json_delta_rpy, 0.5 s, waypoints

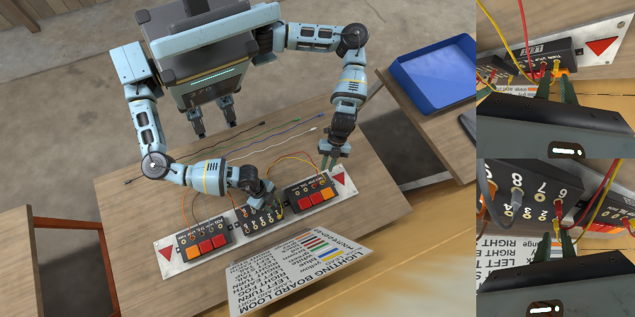R 646 26 980, 54 29 -79, -52 86 -4, 20. L 592 310 980, 53 -31 -79, 54 84 4, 20. Base. Camera 689 -137 1885, -30 13 -95, 40 91 0

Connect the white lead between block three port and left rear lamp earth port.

{"right": {"position": {"x": -80.0, "y": -50.8, "z": 59.5}, "rotation": {"roll": -21.2, "pitch": 16.2, "yaw": 10.0}}, "left": {"position": {"x": -66.4, "y": 10.5, "z": 61.2}, "rotation": {"roll": 21.8, "pitch": 15.2, "yaw": -9.9}}}
